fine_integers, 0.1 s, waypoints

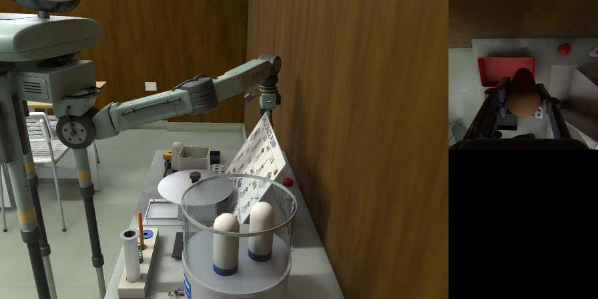R 698 463 164, 2 1 -100, 29 -96 -1, 47. Base. Camera 930 -914 670, -25 88 -39, 96 28 2
69845,46274,16449,-30955,-4651,-336,4740,0,0,0

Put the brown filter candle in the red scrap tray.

69990,46381,13323,-31101,-4790,-30,3834,26,46,-8
